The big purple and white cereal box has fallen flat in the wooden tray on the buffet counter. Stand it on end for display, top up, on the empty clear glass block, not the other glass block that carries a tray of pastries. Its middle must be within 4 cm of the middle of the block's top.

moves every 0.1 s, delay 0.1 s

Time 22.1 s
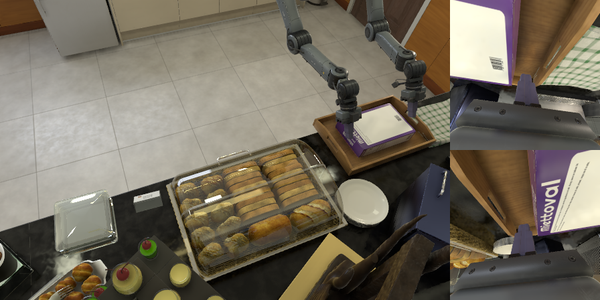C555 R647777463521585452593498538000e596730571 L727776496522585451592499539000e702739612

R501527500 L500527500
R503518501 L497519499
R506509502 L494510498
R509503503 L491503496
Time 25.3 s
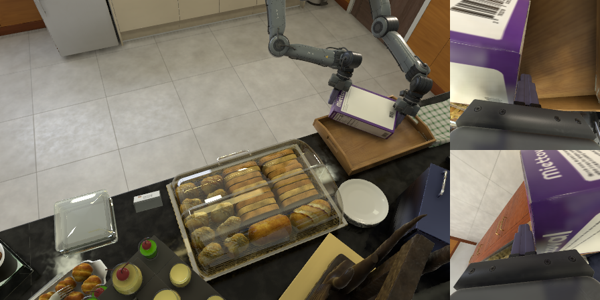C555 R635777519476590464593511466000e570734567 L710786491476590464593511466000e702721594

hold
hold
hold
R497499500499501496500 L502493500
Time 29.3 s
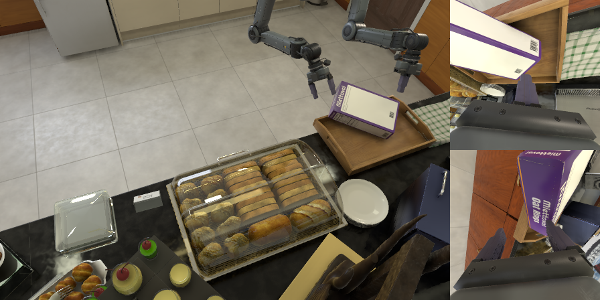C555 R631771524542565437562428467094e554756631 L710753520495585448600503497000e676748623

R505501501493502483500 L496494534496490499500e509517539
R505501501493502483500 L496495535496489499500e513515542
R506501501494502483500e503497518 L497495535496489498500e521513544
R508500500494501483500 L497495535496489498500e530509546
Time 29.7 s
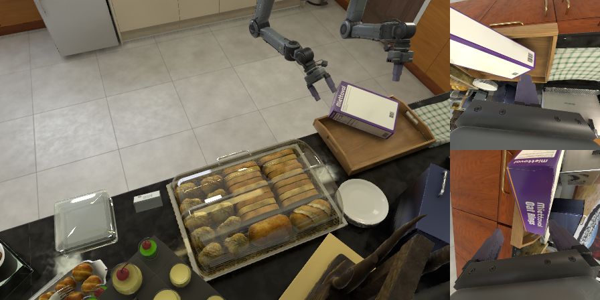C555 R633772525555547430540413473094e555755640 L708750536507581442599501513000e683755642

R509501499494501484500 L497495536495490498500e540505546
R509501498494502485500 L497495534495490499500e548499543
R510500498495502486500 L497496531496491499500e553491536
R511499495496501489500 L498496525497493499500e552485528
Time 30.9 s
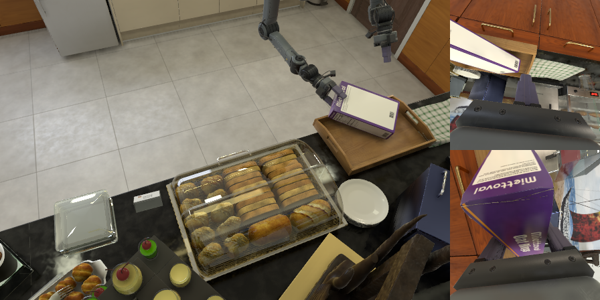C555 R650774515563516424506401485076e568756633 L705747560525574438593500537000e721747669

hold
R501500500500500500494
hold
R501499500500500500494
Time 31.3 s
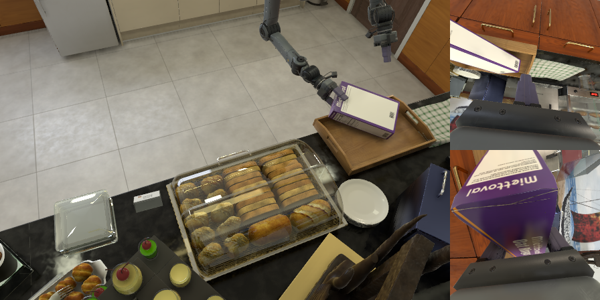C555 R650774514563516424506401484072e569756632 L705747560525574438593500537000e721747669

hold
hold
R501499500
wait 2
R501495500499498503500
R501489500499497506500
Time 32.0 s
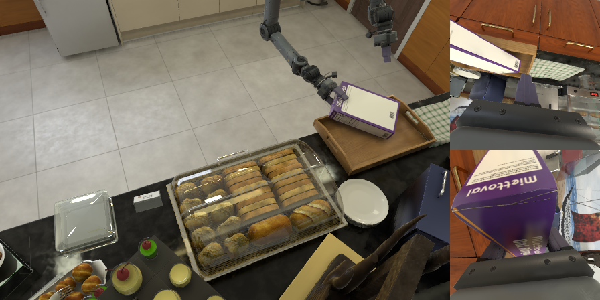C555 R651774514563517424507402484072e569756632 L705747560525574438593500537000e721747669

R499483500499495508500
R497477501498493509500
R496469500497493510500
R496463499496492512500
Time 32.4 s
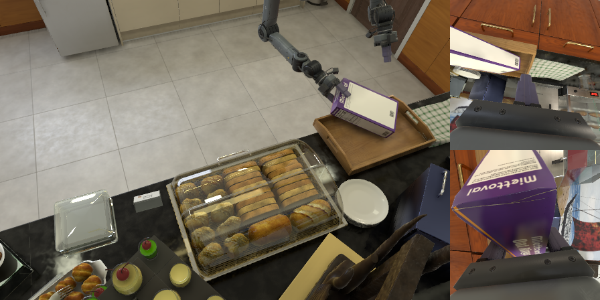C555 R650766514565526429522404486072e564757628 L705747560525574438593500537000e721747669

R494457498496491512500
R491454497497491512500
R489452496497491513500
R489454497496491514500
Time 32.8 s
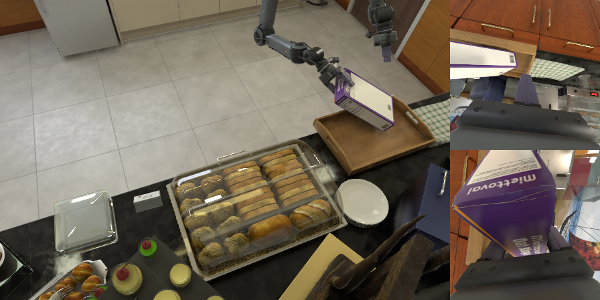C555 R647748514567538436545411494072e559756613 L705747560525574438593500537000e721747669

R487458499497490514500
R485462500497490513500e493478435
R484465500497491513500e480467426
R482468501498492513500e467452424
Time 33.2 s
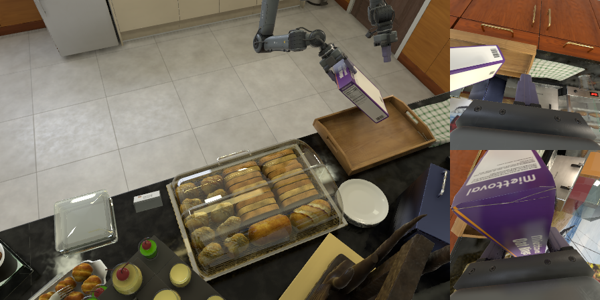C555 R641731514564551443565425506072e554746585 L705747560525574438593500537000e721747669

R482472503498492512500e451436432
R483477504499492512500e445427444
R482481505499492512500e451422458
R481480506499492513500e459420468
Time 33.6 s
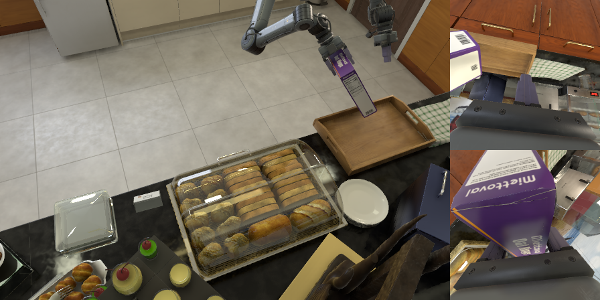C555 R633720515558563448579441518072e534716559 L705747560525574438593500537000e721747669

R479481506499492514500e467423479
R478483506499492514500e474430488 Le501499500
R478485508498491514500e479438495 Le501500500
R477488508498491514500e484444501
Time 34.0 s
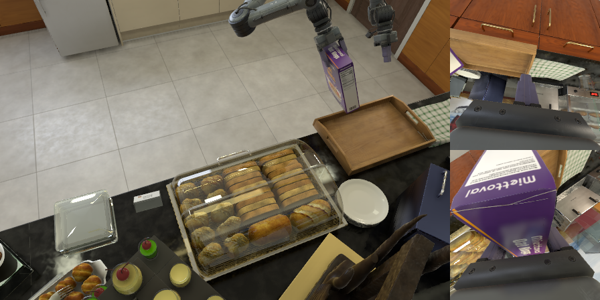C555 R623713518548574453588462530072e523685552 L705747560525574438593500537000e721747669

R477491508498492514500e486449504
R478494508498492514500e490456505 Le500499500
R480496507498492513500e493463507
R483499506498493512500e495470506
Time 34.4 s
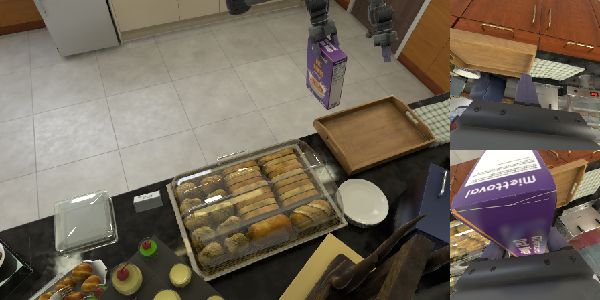C555 R613710522535583456589485542072e518665554 L705747560525574438593500537000e721747669

R486500505498494510500e499476505
R491501504499495508500e502481503
R495500502499497505500e503489501
R498499500e502494501
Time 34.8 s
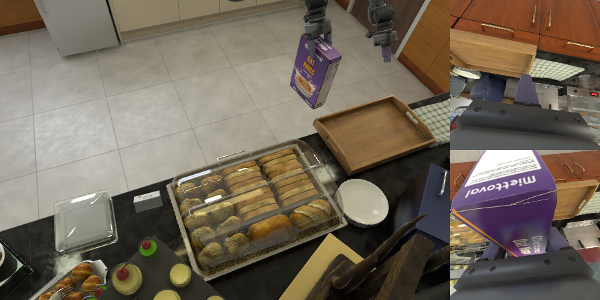C555 R608711524526586457587499550072e519657555 L705747560525574438593500537000e721747669

hold
hold
R500498500500500500500
hold
B500496500
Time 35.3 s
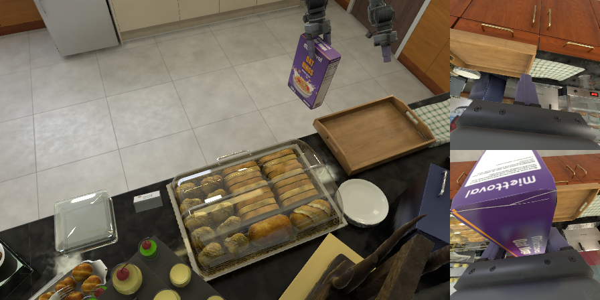C555 R608711524526586456586500550072e518657555 L705747560525574438593500537000e721747669

B501491500
B501485500
R498498499500500501500 B502480500
B502476500
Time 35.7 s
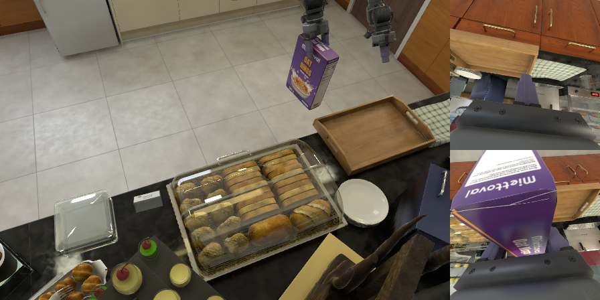C555 R604711522526586456586500550072e513656553 L701747559525574438593500537000e716747666

B502472500
B503467500
B503463500
B504459500
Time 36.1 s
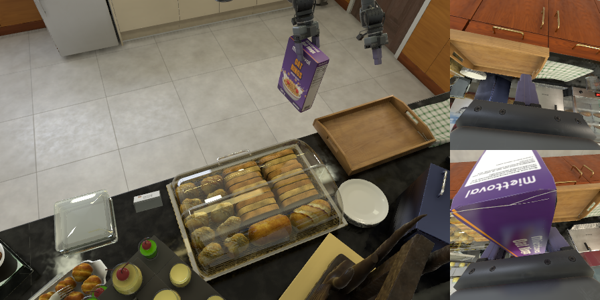C555 R591711517525586456586500550072e500656547 L688747554525574438593500537000e702747661

B504454500
B504451500
B504448500
B505444500
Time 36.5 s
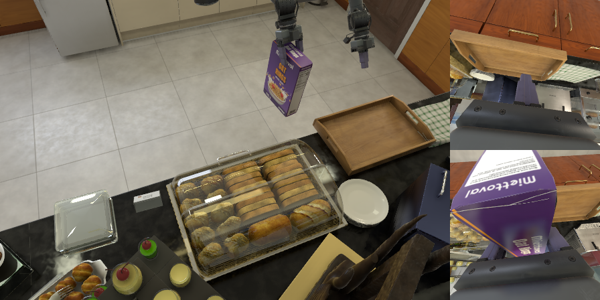C555 R572711509525586456587500550072e480656539 L669747546525574438593500537000e682747653

B506441500
B506438500
B505436500
B505433500
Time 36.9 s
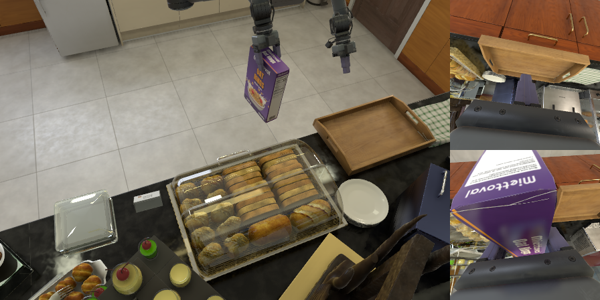C555 R547711499525586456586500550072e455656529 L644747535525574438593500537000e657747643

B506432499
B506430499
B506429500
B506428500
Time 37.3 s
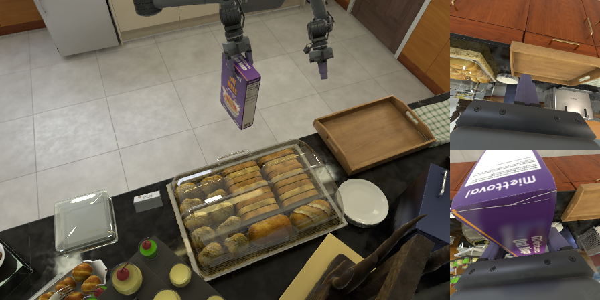C555 R518711488525586456587500550072e426656517 L616747524525574438593500537000e628747631

B507427500
B507427500
B506427500
B506427500
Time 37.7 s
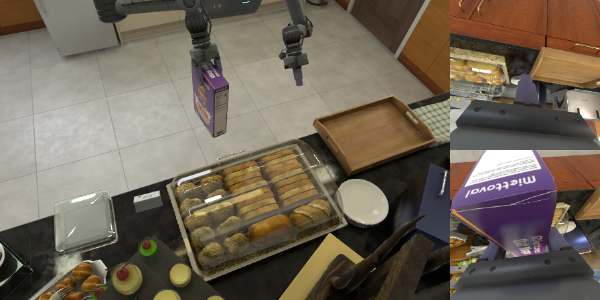C555 R488711475525586456587500550072e396656505 L586747511525574438593500537000e598747618

B506428500
B506429500
B506430500
B506432500
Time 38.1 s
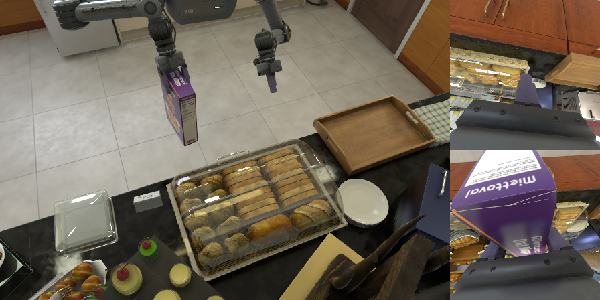C555 R459711463525586456587500550072e366656493 L556747500525574438593500537000e569747607

B506434500
B506436500
B506438500
B505441500
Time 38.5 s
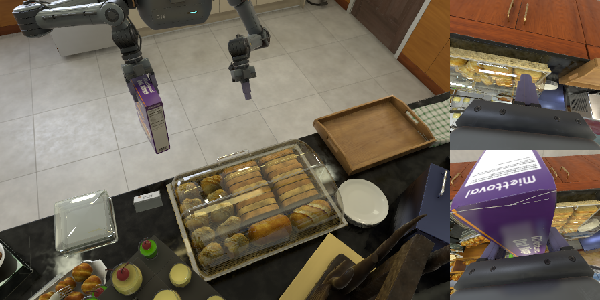C555 R431711452525586456587500550072e339656482 L529747489525574438593500537000e542747596

B505444500
B504448499
B504451499
B504455500
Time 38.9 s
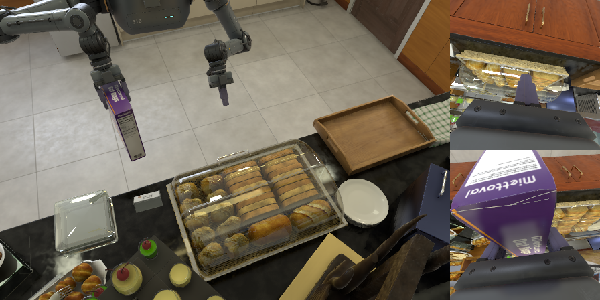C555 R408711443525586456587500550072e317656474 L506747479525574438593500537000e520747587

B504459500
B503463500
B503467500
B502472500
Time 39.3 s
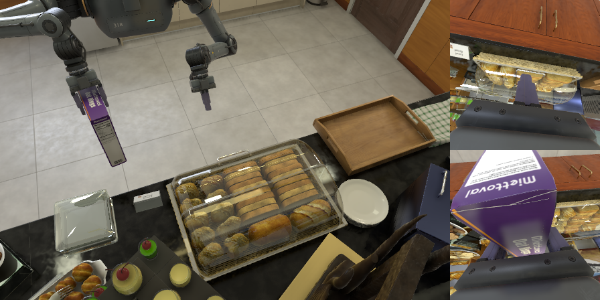C555 R392711437525586456587500550072e302656467 L489747473525574438593500537000e504747580

B502477500
B502481500
B501486500
B501491500
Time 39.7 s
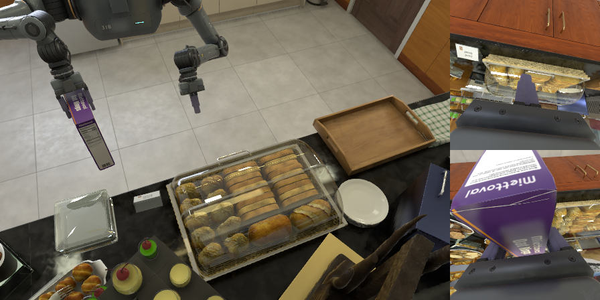C555 R383711433525586456587500550072e293656464 L480747469525574438593500537000e496747577

hold
hold
hold
hold
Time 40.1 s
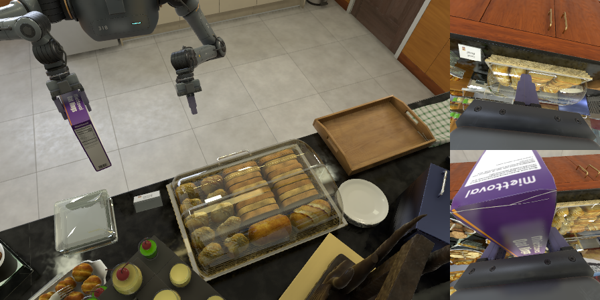C555 R382711432525586456587500550072e293656463 L479747468525574438593500537000e496747577

hold
hold
hold
R500495491500502500500e502494500
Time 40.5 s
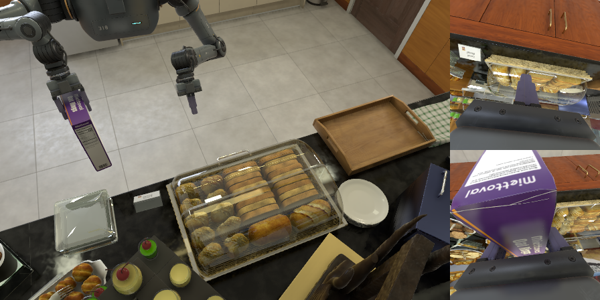C555 R382711432525586456587500550072e293656463 L479747468525574438593500537000e496747577

R500492481500505500500e504487500
R500488474500507500500e507481500
R500487470499508499500e509478501
R499489464499510499500e512478500
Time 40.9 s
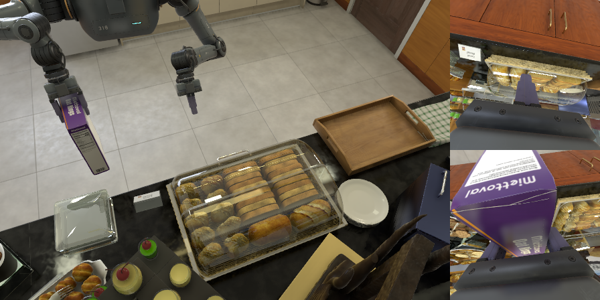C555 R382708424522587455590500543072e296649464 L479747468525574438593500537000e496747577

R499493459500511500500e517478498
R499495455500512500500e521477497
R499497452499513499500e524485494
R499498451499513499500e526494490
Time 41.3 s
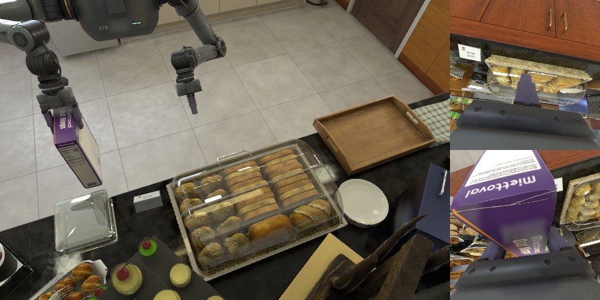C555 R382706405514586451596499526072e305641462 L479747468525574438593500537000e496747577

R500498451500513499500e529499488
R500498452500513499500e531501488
R500500454499513499500e533503488
R500500457499512500500e533503490
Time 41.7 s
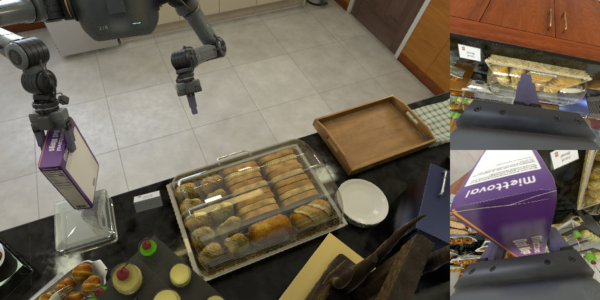C555 R381706383505586449600498507072e318641457 L479747468525574438593500537000e496747577

R500500461500511500500e535504491
R500500467500509499500
R500503472499508499500
R500506476499507500500
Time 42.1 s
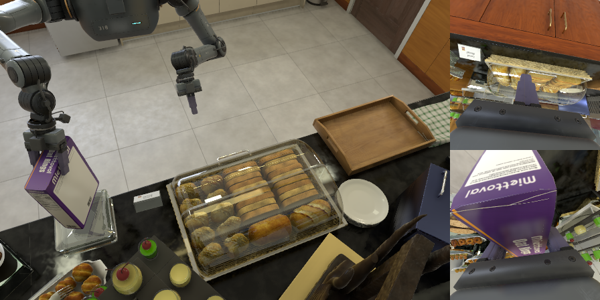C555 R381706367498586448600497491072e332644453 L479747468525574438593500537000e496747577

R500509480500505500500
R501509487500503500500
R500507494500502500500
R500506499
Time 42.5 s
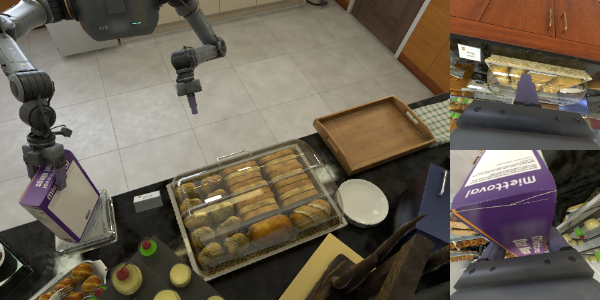C555 R381710360494585448599497484072e339648452 L479747468525574438593500537000e496747577

R500506500
R500504500
R500503500
hold
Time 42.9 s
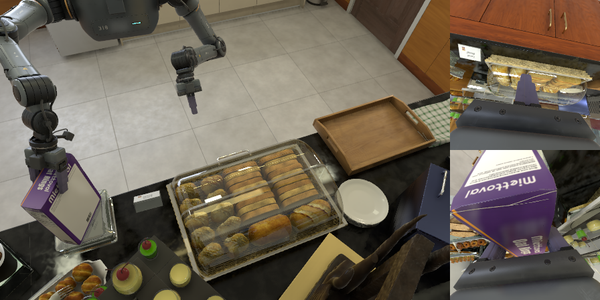C555 R381713359494586449599497484072e339649451 L479747468525574438593500537000e496747577

hold
hold
R500503501500500500523
hold
hold
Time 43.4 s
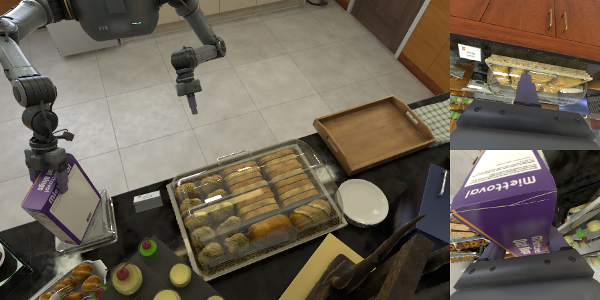C555 R382713359494586449599497484077e340649451 L479747468525574438593500537000e496747577

hold
hold
hold
R500496501
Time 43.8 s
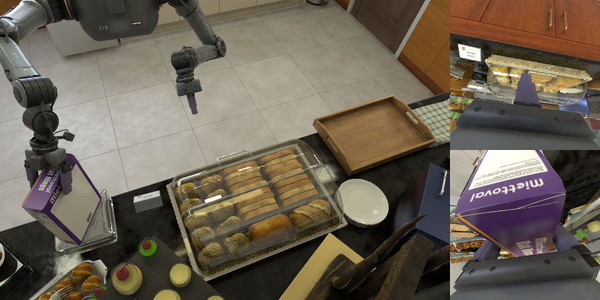C555 R381714359494586449599497484094e339649451 L479747468525574438593500537000e496747577

R500489504499500500500
R501482507498500500500
R502477509497500500500
R502476513497500500500
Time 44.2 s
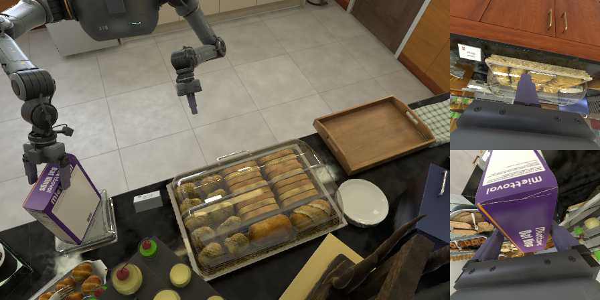C555 R382707362494584446599497484094e336645453 L479747468525574438593500537000e495747577

R502476517496500501500
R503478521495499501500
R503480523494499501500
R503483529494496501500
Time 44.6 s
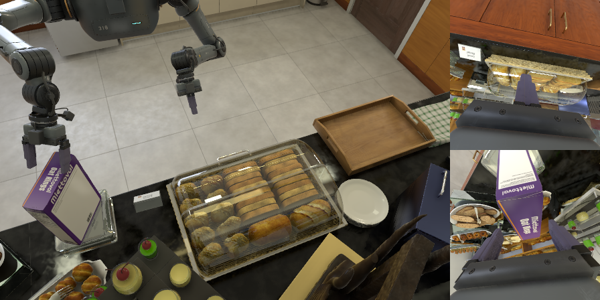C555 R383697371494580440599497485094e329640455 L479747468525574438593500537000e495747577

R504486536494492500500e470486512
R503487541494489500500e468481517
R503489543496487501500e468485517
R503492539497488500500e472493513
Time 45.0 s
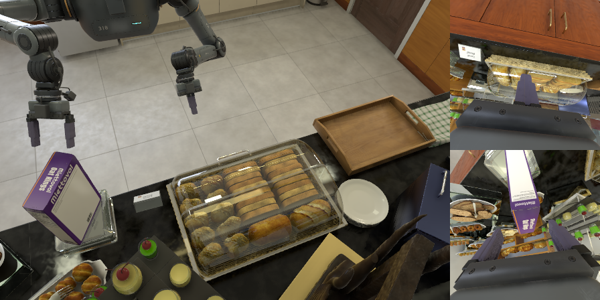C555 R384691389503574433600497501094e315633461 L479747468525574438593500537000e495747577

R503495529498490500500e478497510
R502497518499494500500
hold
R500500501500499500500
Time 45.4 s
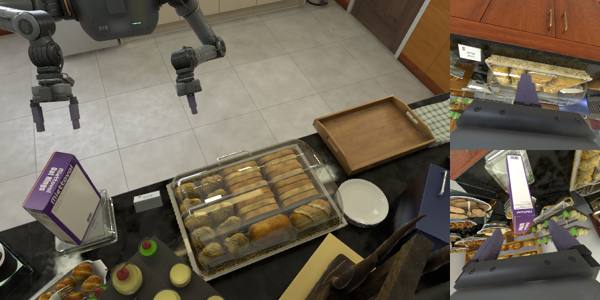C555 R385689397510572431599496511094e308632464 L479747468525574438593500537000e495747577

hold
hold
hold
hold
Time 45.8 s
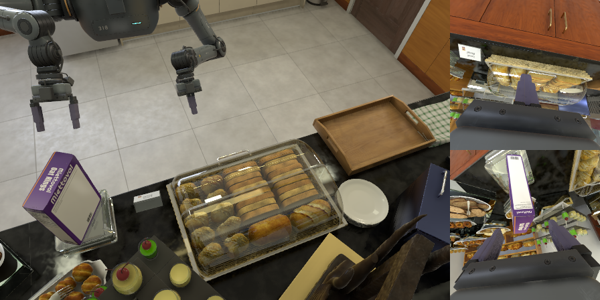C555 R385689397510572431599497511094e308633464 L479747468525574438593500537000e495747577

hold
hold
hold
hold
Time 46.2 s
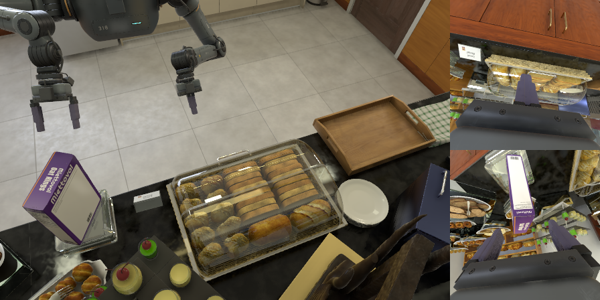C555 R385689397510572431599497511094e308633464 L479747468525574438593500537000e495747577

hold
hold
hold
hold
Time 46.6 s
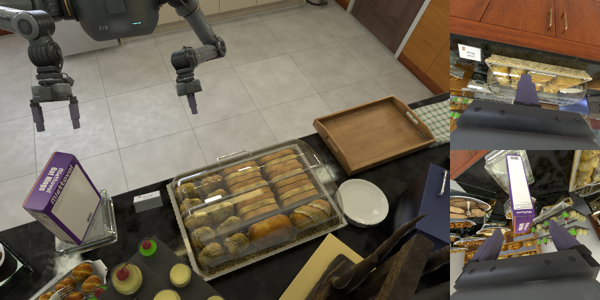C555 R385689397510572431599497511094e308633464 L479747468525574438593500537000e495747577

done
